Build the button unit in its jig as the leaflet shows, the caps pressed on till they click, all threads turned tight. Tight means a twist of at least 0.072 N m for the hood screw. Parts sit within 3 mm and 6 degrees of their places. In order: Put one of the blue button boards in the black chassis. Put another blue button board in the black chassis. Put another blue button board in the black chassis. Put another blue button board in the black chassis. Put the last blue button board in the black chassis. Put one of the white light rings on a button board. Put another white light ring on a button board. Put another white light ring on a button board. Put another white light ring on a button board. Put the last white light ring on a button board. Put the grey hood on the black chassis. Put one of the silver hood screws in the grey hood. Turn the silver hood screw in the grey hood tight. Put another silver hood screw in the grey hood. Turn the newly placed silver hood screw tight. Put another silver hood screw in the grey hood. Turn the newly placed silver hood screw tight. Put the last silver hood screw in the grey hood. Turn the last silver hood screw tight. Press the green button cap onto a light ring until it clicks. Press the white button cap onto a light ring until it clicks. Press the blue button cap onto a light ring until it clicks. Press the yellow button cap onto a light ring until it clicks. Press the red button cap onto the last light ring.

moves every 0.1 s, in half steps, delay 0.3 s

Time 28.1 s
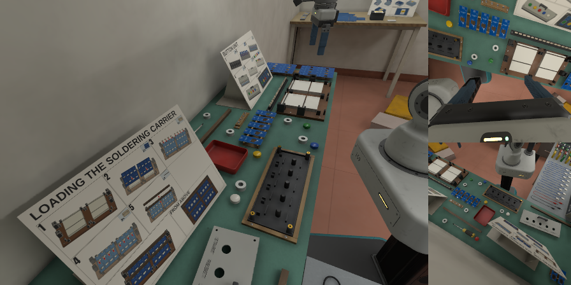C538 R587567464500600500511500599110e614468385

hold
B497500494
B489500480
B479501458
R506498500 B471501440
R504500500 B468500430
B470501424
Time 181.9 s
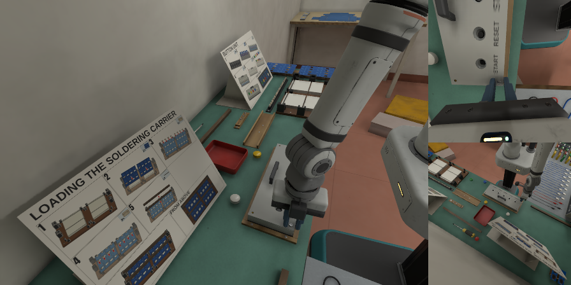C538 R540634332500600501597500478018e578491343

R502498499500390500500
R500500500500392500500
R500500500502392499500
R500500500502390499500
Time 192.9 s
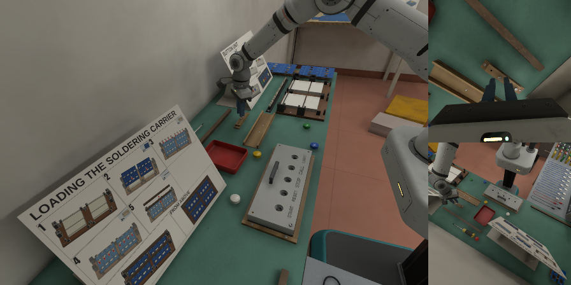C538 R520633468500600500470500596018e576518419

R501514502
R501526502
R500528500
R500520500
R500510500
hold
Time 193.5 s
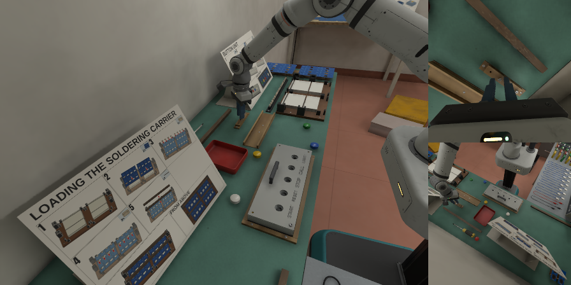C538 R520637468500600500470500596018e575519420

hold
R502500499500500500482
hold
hold
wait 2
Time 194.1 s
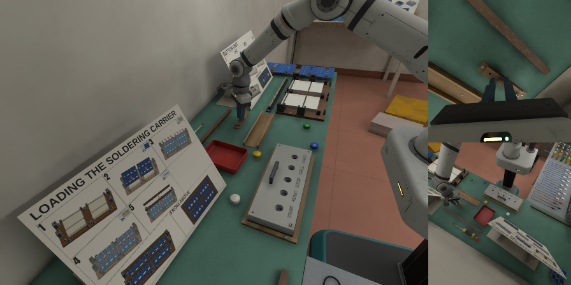C538 R520639468500600500470500596018e575521420

hold
hold
hold
R500482500
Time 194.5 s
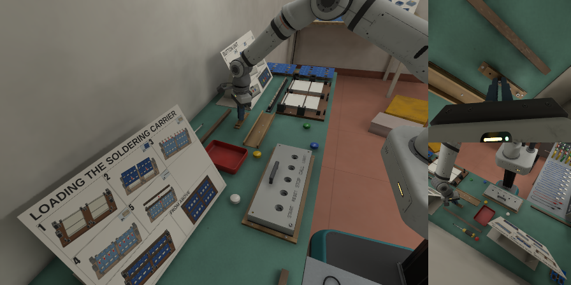C538 R520639468500600500470500596007e575521420

R500462497
R508442487500496500500
R514436475500492500500
R523452459500480500500
R529476448500468500500
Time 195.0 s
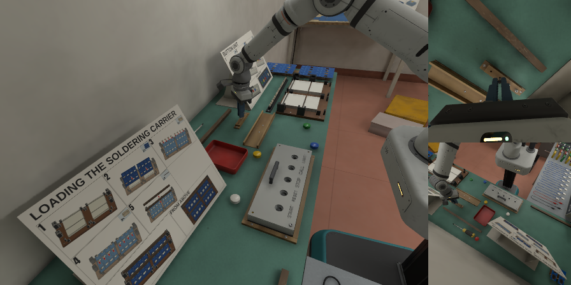C538 R521633468500600500470500595007e575519419

R533492440499464498500
R537498435499464498500
R541500432500464500500
R539500431500464500500
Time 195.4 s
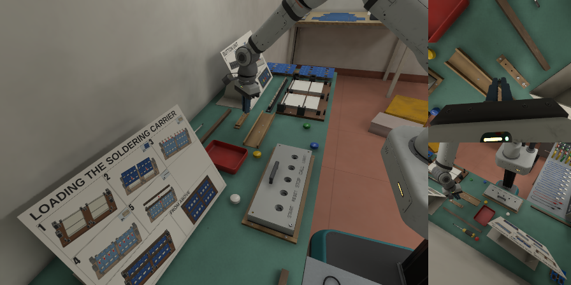C538 R526625458499600500453499588007e580507413

R538500432499464498500
R538500432499464498500
R538500432500464500500
R539498434500464500500
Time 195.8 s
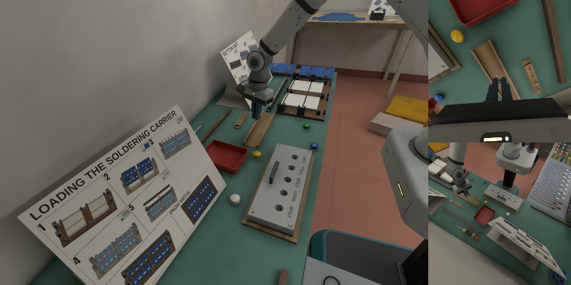C538 R534625444499600500431499572007e584498406

R539500434500464500500
R538500432499466498500
R536500433499466498500
R535500439500468500500
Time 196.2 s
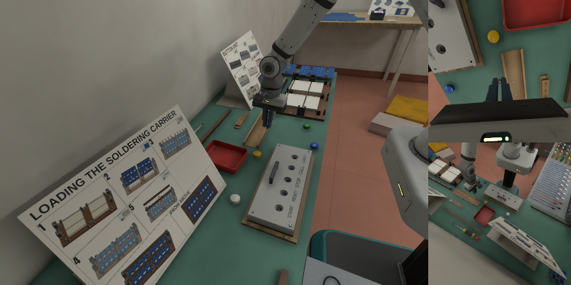C538 R543625429500600501414499551007e587491399

R529504450500474500500
R522510465500480500500
R512516482
R504518495497490500500
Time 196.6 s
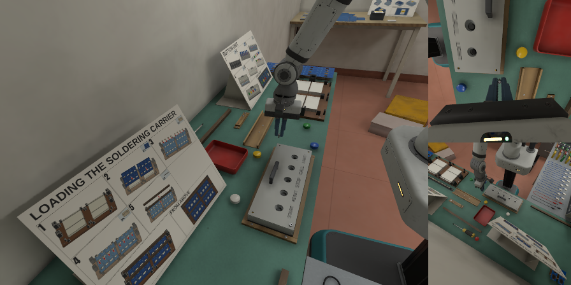C538 R551625415500600501404499528007e590486392

R500512500497462500500
R498504501500428500500
R498498501503412500500
R500498500501410502500
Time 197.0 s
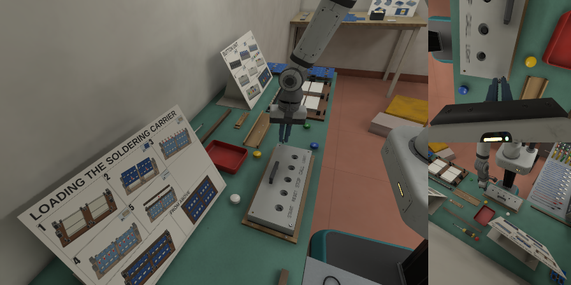C538 R553628411500600500401500515007e589486391

R500500500500410500500
R500500500500416500500
R500498500500448500500
R500498500
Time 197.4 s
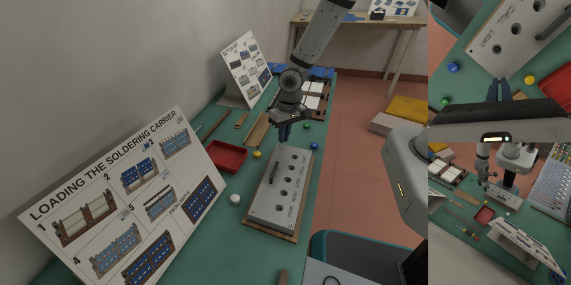C538 R553628411500600500412500452007e589486391

R500500500500498500500
hold
hold
hold
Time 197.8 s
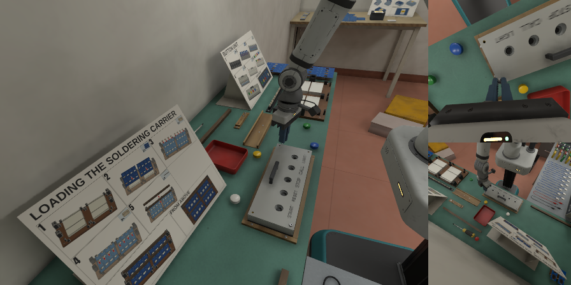C538 R553628411500600500431500427007e589486391

hold
R498500501
R496502501
R493504500
R491504501
R494506502
R497508500
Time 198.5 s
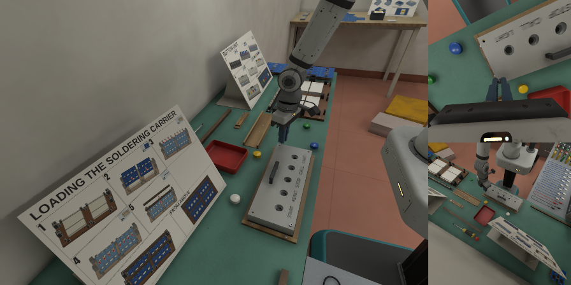C538 R552629412500600500432500427007e588486391

R500510500
R500510500
R500508500
R500508500
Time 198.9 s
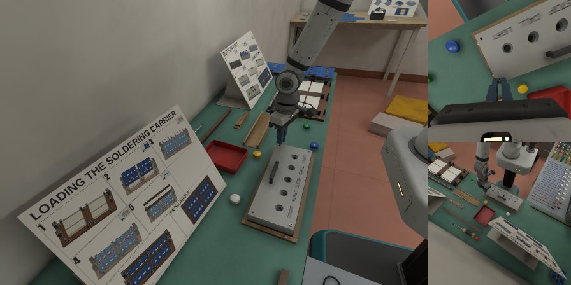C538 R551630412500600500432500427007e587488392

R500508500
R500506500
hold
R500500500
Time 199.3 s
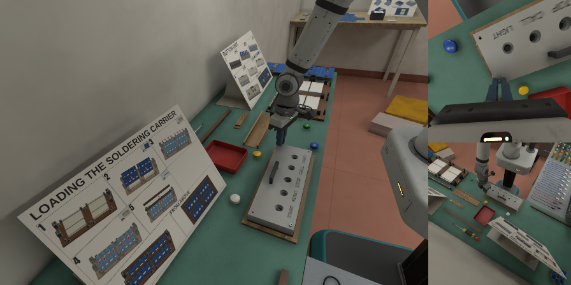C538 R551632412500600500432500427007e585489392

hold
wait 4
R500500500500546500500
R500500500500590500500
R502500499500606500500
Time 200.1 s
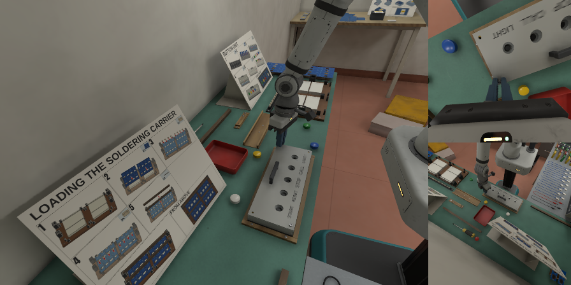C538 R551633412500600500432500427007e585489393

R502500499500608500500
R502500499498610501500
R502500499498610501500
R502500499500608500500
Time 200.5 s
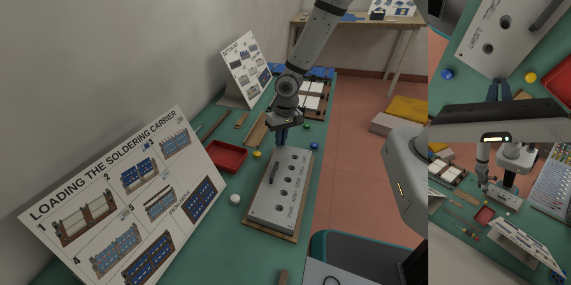C538 R550633412500600500402500483007e585489392

R502500499500608500500
R502500499500608500500
R502500499498608501500
R502500499498610501500
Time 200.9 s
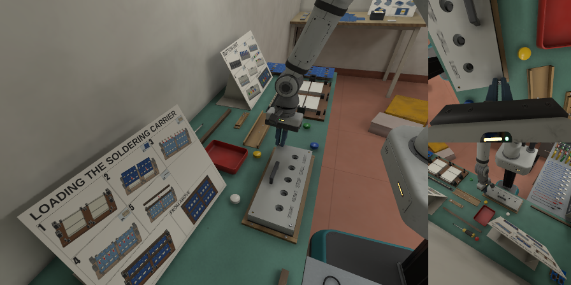C538 R550633412500600500420499561007e585489392

R502500499499610498500
R502500499499608498500
R500500497498608501500
R500500497498610501500
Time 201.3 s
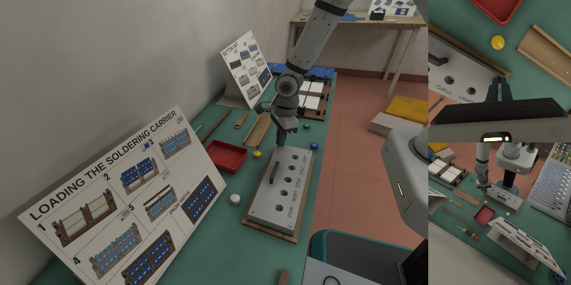C538 R550633412499600500491500600007e585489392

R500500497500610500500
R500500497500608500500
R500500497498608501500
R500500497498608501500
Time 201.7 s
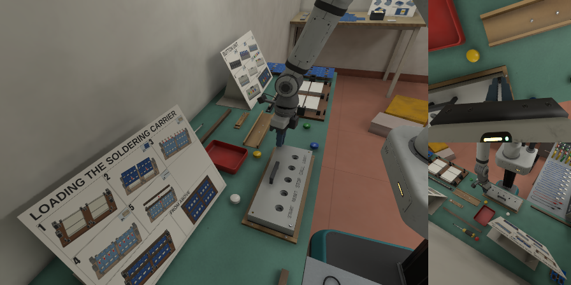C538 R551633412500600500567500574007e585489393

R500500497498608501500
R500500497498608501500
R500500497498610501500
R500500497498610501500
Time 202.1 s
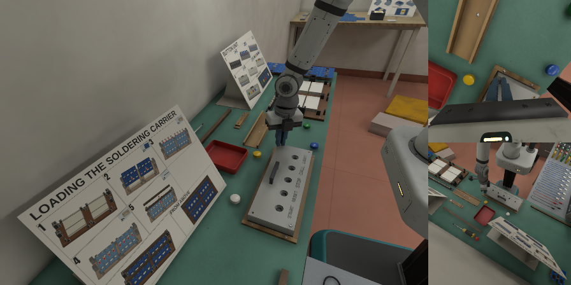C538 R551633412500600501600500501007e585489392

R500500497498608501500
R500500497500608500500
R499500498500610500500
R499500498498610501500
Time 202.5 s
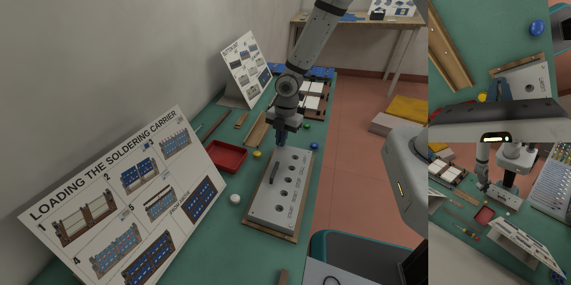C538 R551633412500600500569500427007e585489393

R499500498500602500510
R499506498500562500506
R497510500501522502510
hold
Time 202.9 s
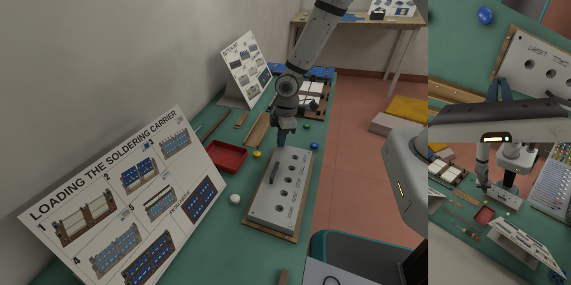C538 R551633412500600500493500400007e585489393

R500504500
hold
hold
hold
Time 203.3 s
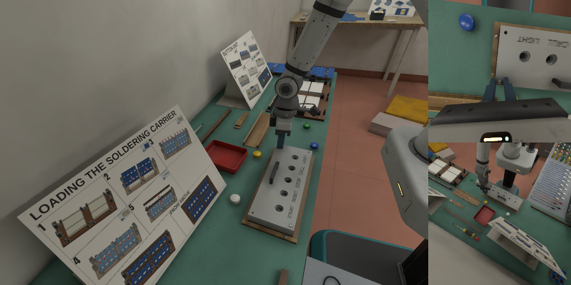C538 R551634412500600500475500403017e584490393

hold
R500498500
R500496500500492500500
R500496500500452500500
R500496500500412500500
R500498500500396500500
R500500500500392500500
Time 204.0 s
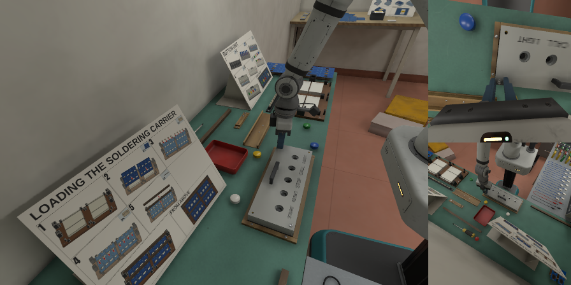C538 R551634412500600500477500403017e584490393

R502500499500390500500
R500500500502392499500
R500498500502392499500
R502500499500392500500
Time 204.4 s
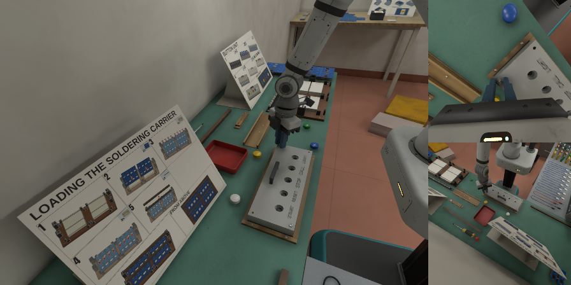C538 R551633412500600500548500412017e585490393

R503500500500390500500
R501500502500390500500
R500500500500392500500
R500500500502392499500
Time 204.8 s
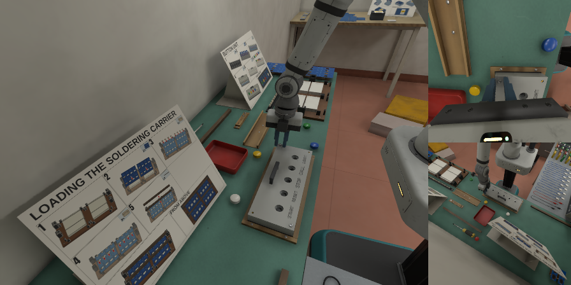C538 R551633412500600500597500475017e585490392

R500500500502392499500
R500498500499392498500
R500500500499392498500
R500500500500390500500
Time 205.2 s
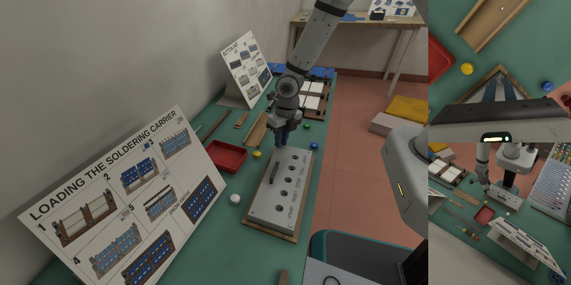C538 R551633412500600500584500555017e585490393

R500500500500390500500
R500498500500392500500
R500500500500392500500
R500500500501392502500
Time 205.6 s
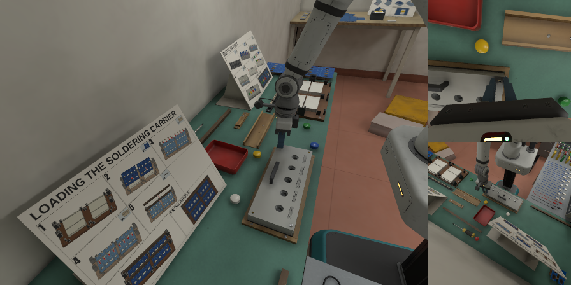C538 R551633412500600500516500599017e585490393

R500500500501392502500
R500498500502390499500
R500500500502390499500
R500500500500392500500
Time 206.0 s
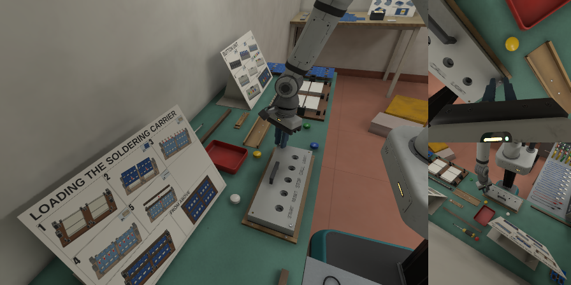C538 R551633412500600500439500579017e585490393

R502500499500392500500
R500498500500392500500
R500500500500392500500
R500500500500398500483
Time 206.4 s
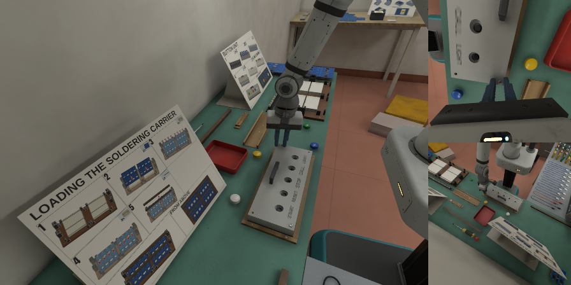C538 R551633412500600500400500509017e585490393

R500500500500432500500
R500498500500468500500
hold
R500500500500498500500
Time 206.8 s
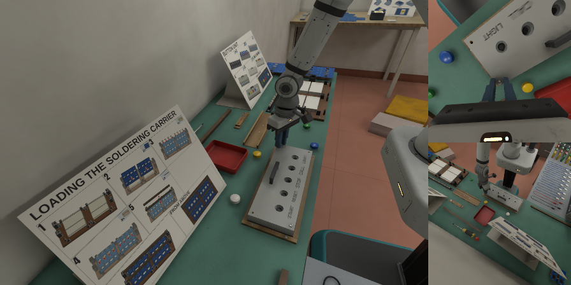C538 R551633412500600500425500434017e585490393

hold
hold
hold
hold
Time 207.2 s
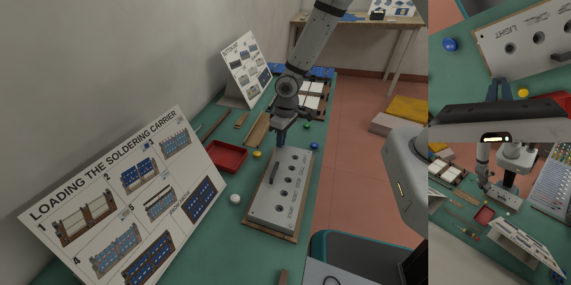C538 R551633412500600500435500424008e585490393

R500500500500546500500
R500500500500592500500
R500500500500608500500
R502500499500610500500
R503500500500610500500
R503500500500610500500
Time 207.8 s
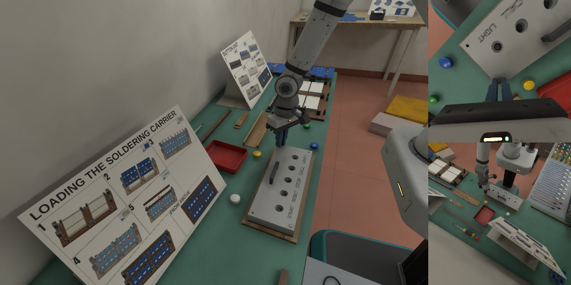C538 R551633412500600500409500459008e585490393

R503500500500610500500
R503500500500608500500
R503500500500608500500
R503500500500610500500
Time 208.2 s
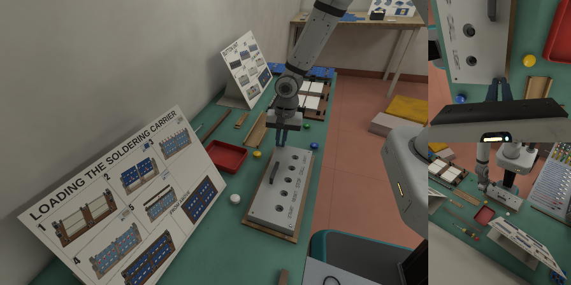C538 R551633412500600500409500540008e585490393

R504500499500610500500
R504500499500610500500
R504500499499610498500
R504500499497610500500
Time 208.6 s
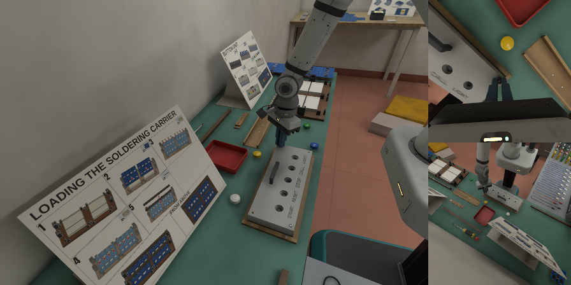C538 R550633412500600500468500595008e585490393

R503500498498610501500
R503500498500610500500
R503500498499608498500
R503500498497608500500
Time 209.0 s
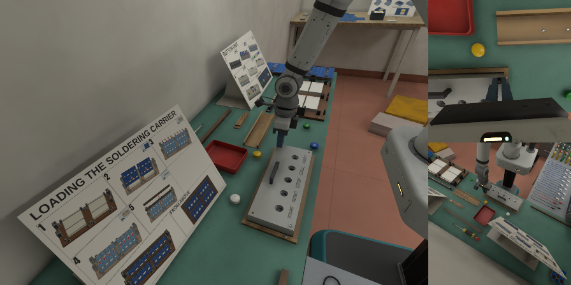C538 R550633412499600500549500587008e585490393

R503500498498610501500
R502500496500610500500
R502500496497610500500
R502500496498610501500
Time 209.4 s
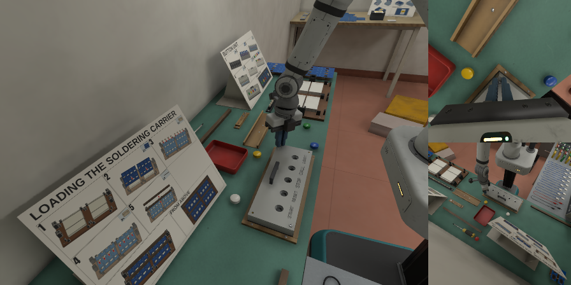C538 R551633412500600500597500523008e585490393

R502500496500610500500
R500500497500608500500
R500500497498608501500
R500500497498610501500
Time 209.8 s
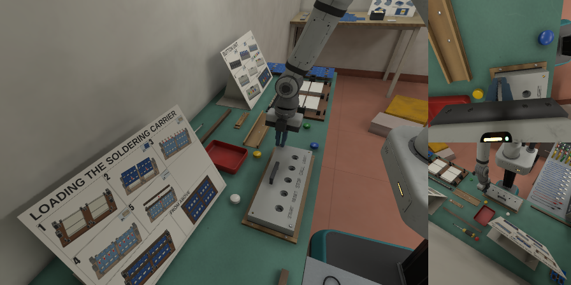C538 R551633412500600501582501443008e585490393

R502500499498610501500
R502500499500602500510
R500500500500568500500
R500500500500532500500
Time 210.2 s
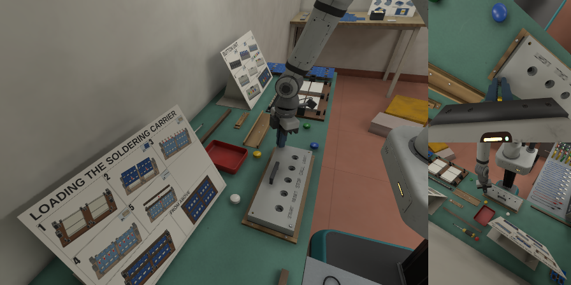C538 R551633412500600500514500401008e585490393

hold
R500498500500502500500
hold
hold
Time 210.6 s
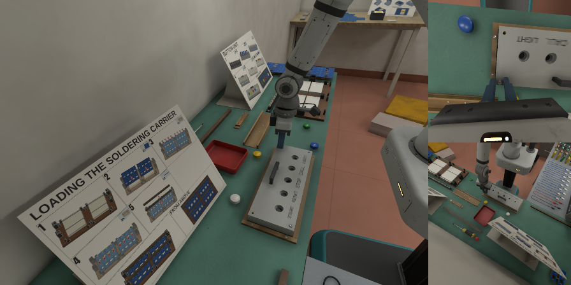C538 R551633412500600500471500404018e584490393

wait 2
R500500500500454500500
R502500499500408500500
R502500499500392500500
R500500500500390500500
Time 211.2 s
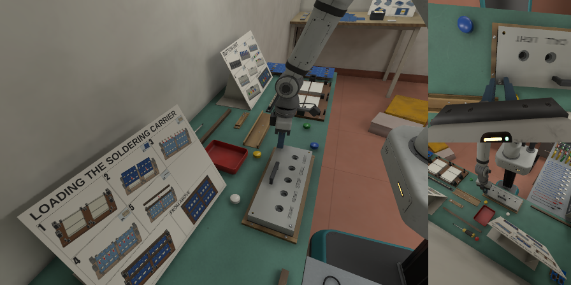C538 R551633412500600500471500404018e585490393

R500500500500390500500
R500500500500390500500
R500500500500390500500
R500500500502392499500
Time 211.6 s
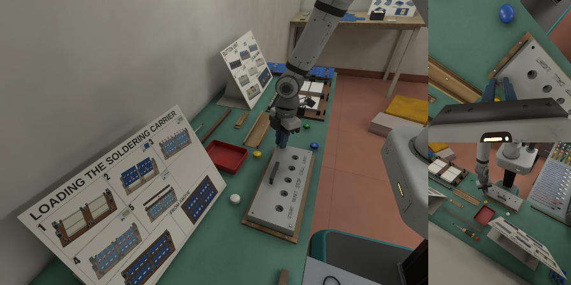C538 R551633412500600500544500410018e585490393

R502500499502392499500
R502498499500390500500
R500498500500390500500
R500500500500390500500
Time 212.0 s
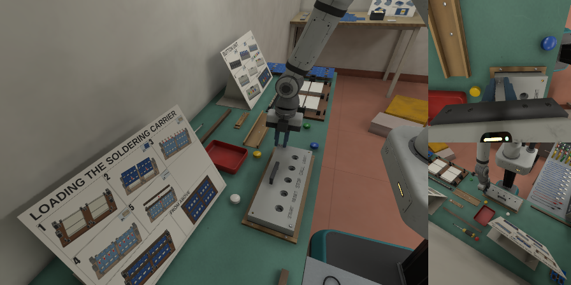C538 R551633412500600500596500472018e585490393

R500500500500390500500
R500500500502392499500
R500500500502392499500
R500500500500390500500
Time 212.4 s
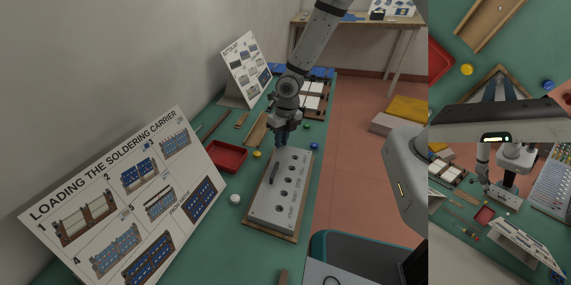C538 R551633411499600500585500552018e585490393

R500500500500390500500
R500500500502390499500
R500500500502390499500
R500498500500390500500
